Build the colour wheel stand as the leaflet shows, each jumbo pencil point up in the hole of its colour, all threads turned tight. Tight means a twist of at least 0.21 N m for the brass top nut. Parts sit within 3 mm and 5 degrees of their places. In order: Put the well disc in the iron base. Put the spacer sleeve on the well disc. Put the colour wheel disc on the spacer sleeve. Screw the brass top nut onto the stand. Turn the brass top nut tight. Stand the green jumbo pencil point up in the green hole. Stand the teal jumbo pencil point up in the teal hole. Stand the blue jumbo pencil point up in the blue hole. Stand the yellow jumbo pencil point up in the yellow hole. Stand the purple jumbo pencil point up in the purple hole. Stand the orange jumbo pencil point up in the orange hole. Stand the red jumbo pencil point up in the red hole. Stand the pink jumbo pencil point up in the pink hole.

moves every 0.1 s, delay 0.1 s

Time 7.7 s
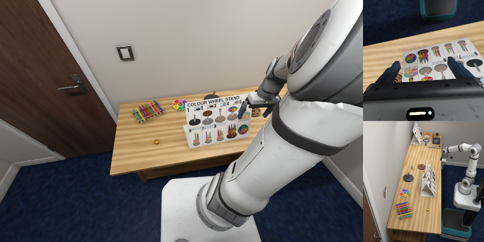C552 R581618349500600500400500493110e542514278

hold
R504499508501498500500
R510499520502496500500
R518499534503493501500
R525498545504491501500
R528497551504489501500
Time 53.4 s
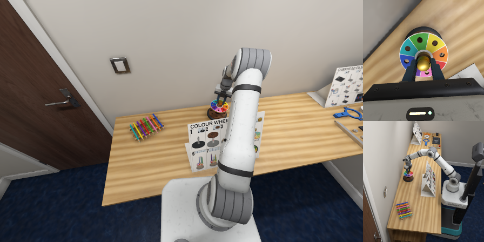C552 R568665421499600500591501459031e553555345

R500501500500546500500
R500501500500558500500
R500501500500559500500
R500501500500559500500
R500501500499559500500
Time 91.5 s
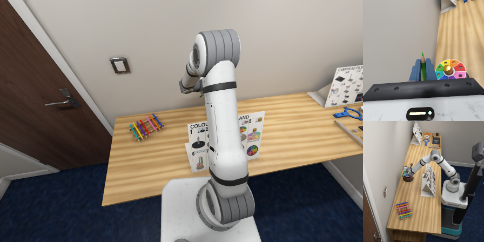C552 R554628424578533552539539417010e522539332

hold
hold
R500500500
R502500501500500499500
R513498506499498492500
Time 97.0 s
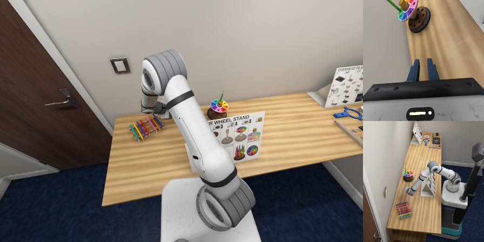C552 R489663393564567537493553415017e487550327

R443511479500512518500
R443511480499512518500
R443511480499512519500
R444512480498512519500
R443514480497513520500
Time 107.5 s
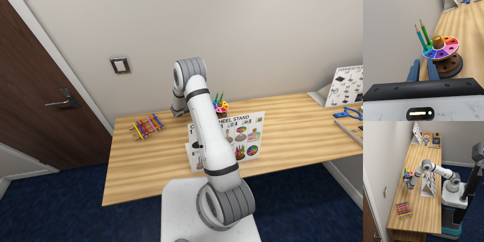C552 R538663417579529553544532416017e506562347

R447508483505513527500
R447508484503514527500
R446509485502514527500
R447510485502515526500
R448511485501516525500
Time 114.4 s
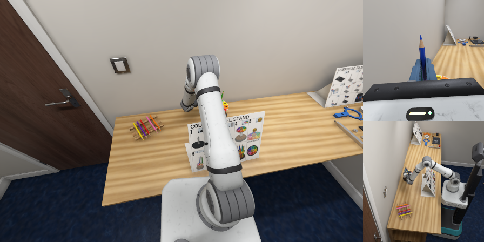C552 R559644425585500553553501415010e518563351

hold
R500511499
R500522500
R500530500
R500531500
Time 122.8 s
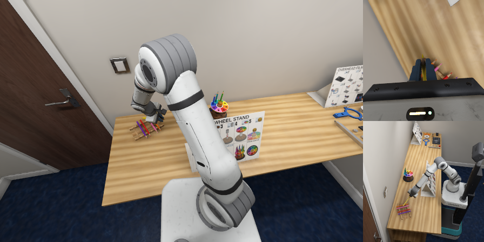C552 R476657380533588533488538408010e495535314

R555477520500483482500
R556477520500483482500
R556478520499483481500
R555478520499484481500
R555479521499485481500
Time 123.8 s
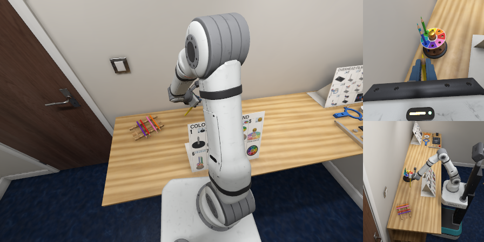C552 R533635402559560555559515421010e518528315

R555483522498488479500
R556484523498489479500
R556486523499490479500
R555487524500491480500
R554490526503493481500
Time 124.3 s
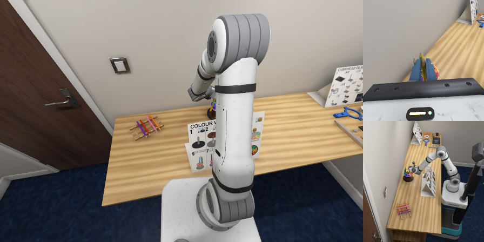C552 R558628412565541564573491432010e527529319

R551494528508494484500
R542503529516496492500
R530511526522497500500
R516515517518499503500
R506515508511499503500
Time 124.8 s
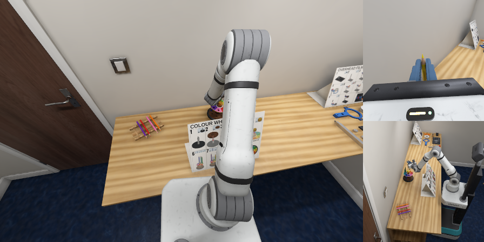C552 R580629427565513575576496435010e539541335

R500513501
R500511499
R500510500
R500508500
hold
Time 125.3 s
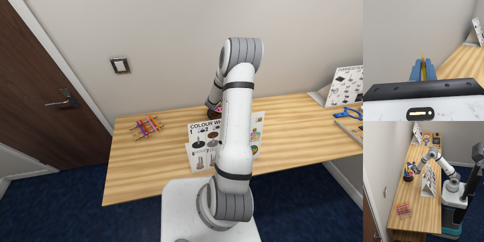C552 R580635427564511576577500436010e540545340

hold
R500500500
hold
R500502500
R500511500
R500521500
R500529500
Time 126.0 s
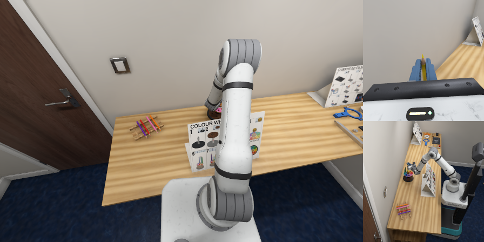C552 R580638427564511576576500436010e540549343

R500531500
R500526500
R500519500
R500514500
R500510499
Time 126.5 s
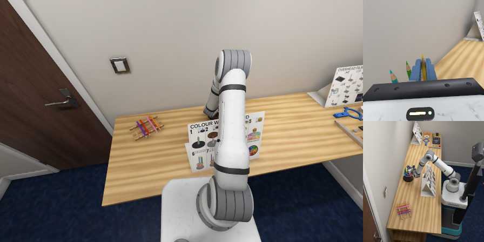C552 R580651427564511576576500436010e541558349

R500506499
hold
R500501500
hold
R500501500500500500510
R500501500500500500507
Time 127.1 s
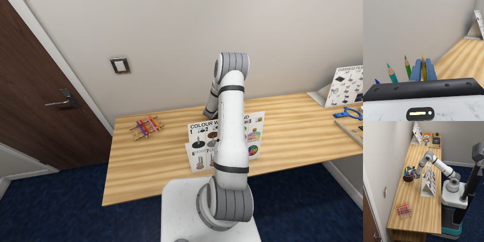C552 R580653427564510576576500436010e541560351

hold
hold
hold
hold
hold
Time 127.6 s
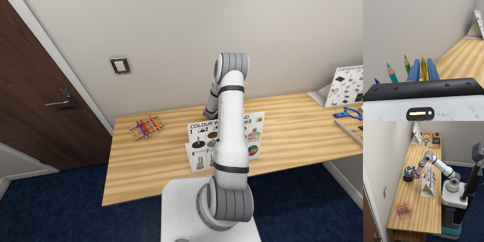C552 R580654427564510576576500436017e541560351

hold
R493499492
R485499483500501502500
R476499476501506507500
R471500473501512514500
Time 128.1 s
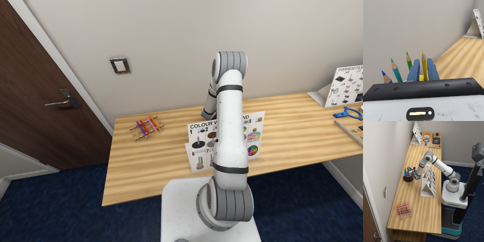C552 R576653423565512575576502435017e539559350

R464501472501515519500
R458501472502516521500
R452503474502516521500
R449505477503515521500
R447506479503514520500
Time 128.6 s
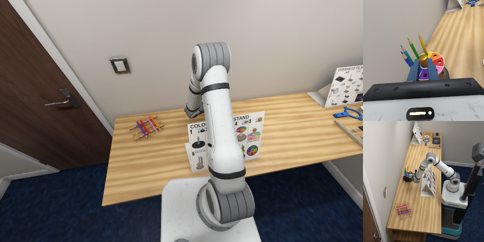C552 R555654409574534558552526418017e521549342

R446506480503514520500
R445507481503513519500
R445508483503512519500
R445508484502512518500
R444508485502512518500
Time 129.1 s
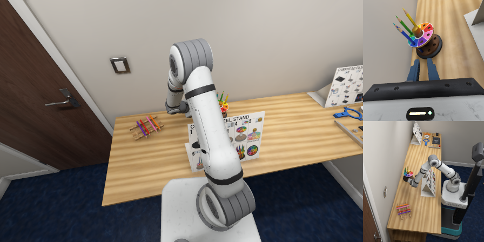C552 R525658398570557542517544412017e504544331

R443509485502512517500
R443510485502512517500
R443510486501512517500
R443511486500512518500
R443511487500512517500
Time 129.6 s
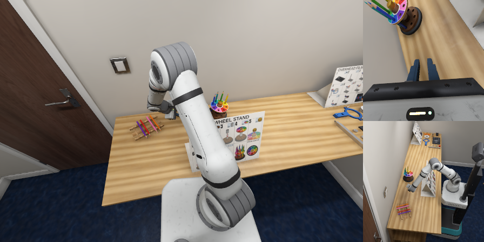C552 R495663390558576530484547413017e494545326

R442511487500513517500
R442512487500513517500
R443513487499513518500
R443514487498513518500
R442515488497514518500
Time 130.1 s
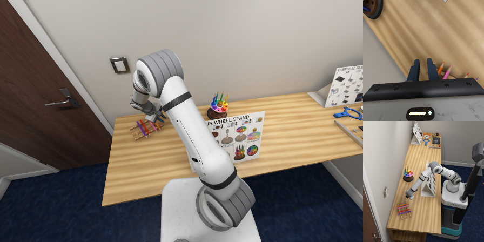C552 R469669384541589519455538419017e487548324

R442518488497515519500
R444521489496516520500
R450524489495516520500
R457525491495516519500
R469522494495513516500
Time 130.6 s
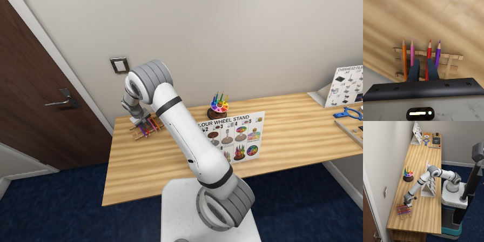C552 R439680377510599504424511436017e479557326

R482517497496510512500
R492510500
hold
R499500500500500501500
hold
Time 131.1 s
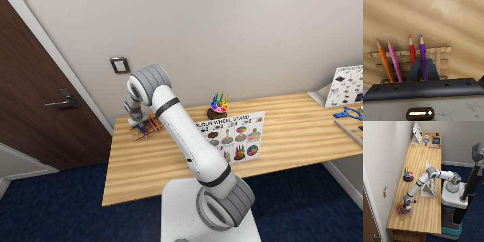C552 R434685376500600500418500443017e478560329

hold
R500506500
R500512500
R500514500
R500512500
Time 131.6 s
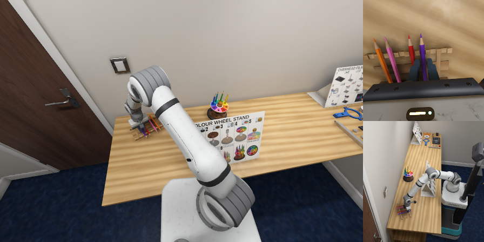C552 R434689376500600500418500443017e477562330

R500510500
R500509500
hold
hold
hold
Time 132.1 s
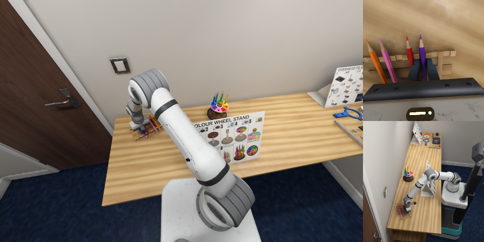C552 R434693376500600500418500443017e476564331

R500500499500500500483
hold
R500500500
hold
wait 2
R500489500
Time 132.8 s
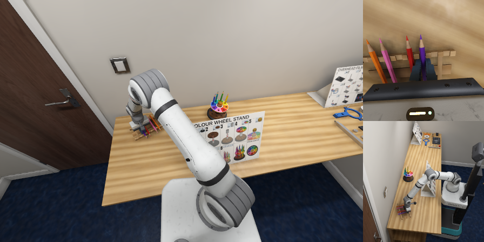C552 R434693376500600500418500443010e476564331

R502476500501499498500
R512463503503493492500
R523456507505487484500
R535455512506485480500
R544459514506485479500
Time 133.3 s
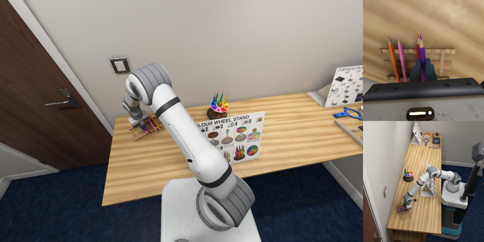C552 R439679378510599504424510436010e479556327

R550464515506486480500
R553468517505487480500
R555471517504487480500
R556473517503488481500
R556475518502488481500
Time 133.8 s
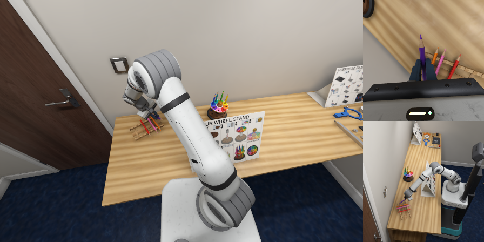C552 R467660386543588521454541421010e488545322

R556477518502489481500
R556478518501489481500
R556479518501489481500
R557479518500489481500
R557481518499489481500
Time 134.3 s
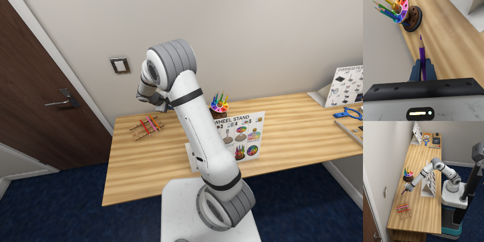C552 R493649395561572532483552416010e495541323

R557481517498489480500
R557482517498489480500
R557484518497490479500
R558485518496490478500
R558487518495490476500
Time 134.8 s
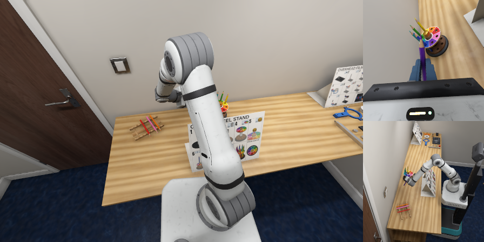C552 R525639405576547544520548415010e507539327

R557489517494489475500
R554493517493490473500
R549498516492491472500
R540506513492492471500
R530512509492493473500
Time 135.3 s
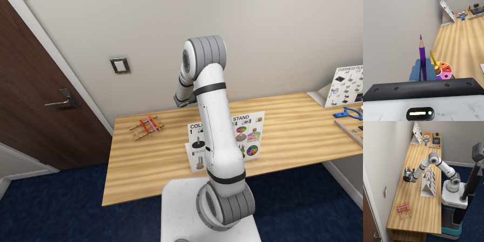C552 R550635413582519553549524416010e516544336

R517515505494495480500
R507514502497498489500
R502512500499499496500
R500511500
R500509499
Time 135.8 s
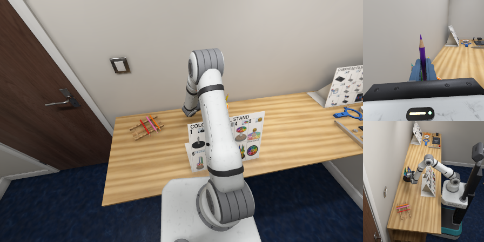C552 R559641416581499559559501419010e519556347

R500507500
R500504500
hold
hold
hold
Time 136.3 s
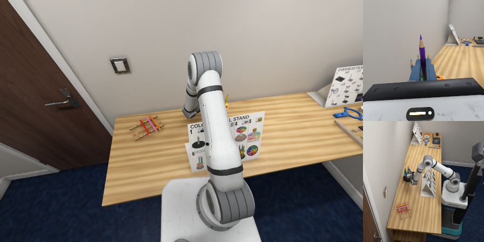C552 R559644416581500559559501419010e519558348

R500511499
R500522499
R500530500
R500531501
R501526500
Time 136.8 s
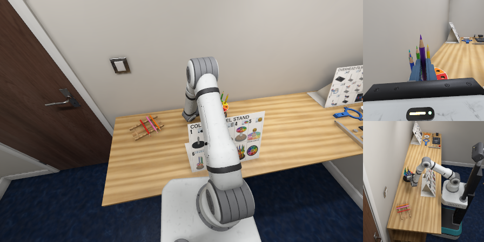C552 R559655416581499559559501419010e518567353

R500519500
R500514499
R500511499
R500506500
hold
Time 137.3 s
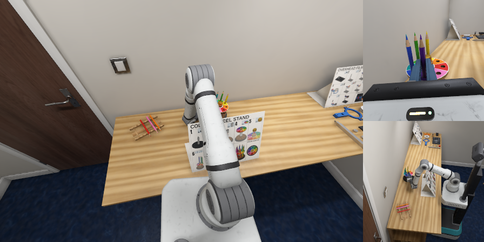C552 R559662416581499559559501419010e517573356

hold
R500501500500500500510
R500501500500500500507
hold
hold
hold
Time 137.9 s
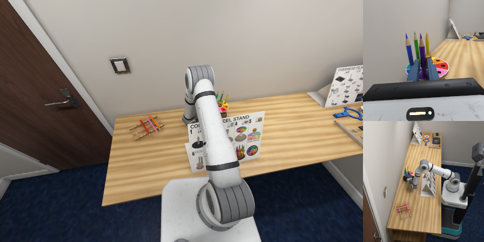C552 R559663416581499559559500419017e517574356

hold
hold
hold
hold
hold
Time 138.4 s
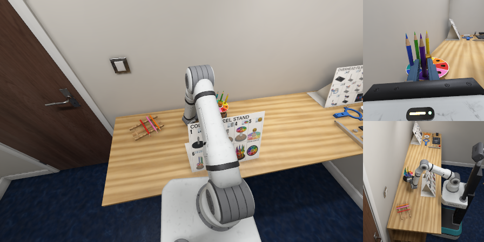C552 R559663416581499559559501419017e517574356

hold
R491499493
R481500486500501502500
R471501482502503510500
R466503481505505519500
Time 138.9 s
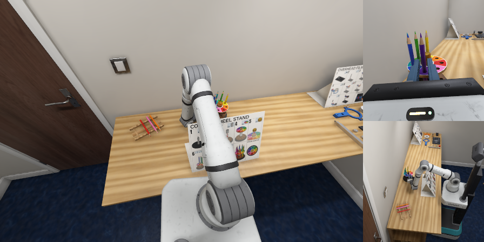C552 R554663412581501558558502419017e514573355

R461505481507508525500
R458506482507509527500
R455507483507510528500
R454507484507511527500
R452507485506512527500
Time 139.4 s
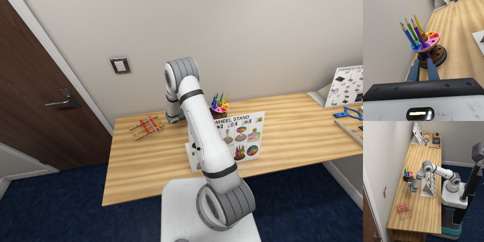C552 R530666402581535547534538414017e498560343

R451508486505513527500
R450508486504514526500
R450508486503514526500
R450508487503514525500
R450508488502515525500
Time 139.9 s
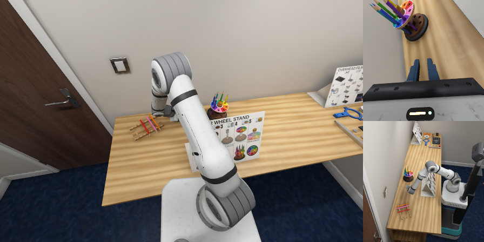C552 R507670395569564534496550414017e493554335

R451509488500515525500
R452509488499515524500
R453510488499516523500
R455511489498516523500
R458513490496516523500
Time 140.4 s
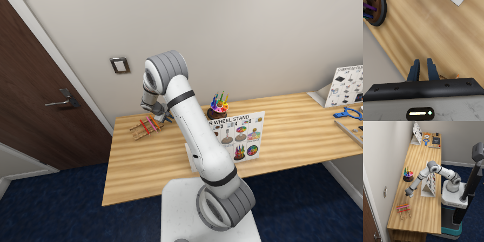C552 R481675389544588519453540421017e490551330

R462514491495515523500
R466516492495515523500
R471517493495516522500
R480516495495514518500
R488514498496511514500
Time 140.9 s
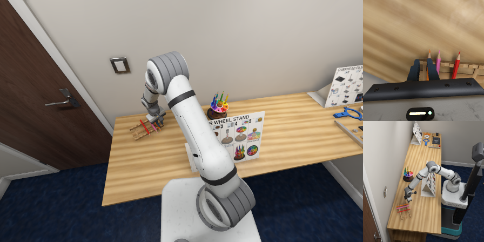C552 R463682384509600504423509437017e491552332

R495509499497506508500
hold
R500500500
hold
hold
hold
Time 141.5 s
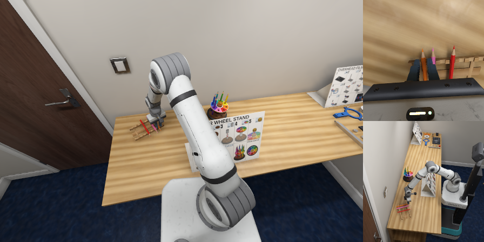C552 R461685384500600500418500443017e492554335

R500506500
R501512500
R501514500
R500512500
R500510499
R500509500
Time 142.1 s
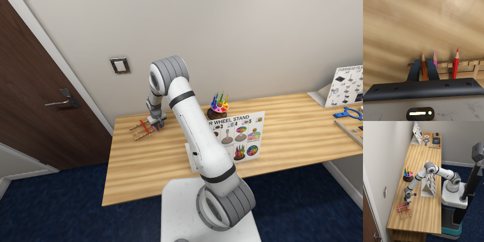C552 R461690384500600500418500443017e491557337

R500506500
hold
hold
R500499499500500500483
hold
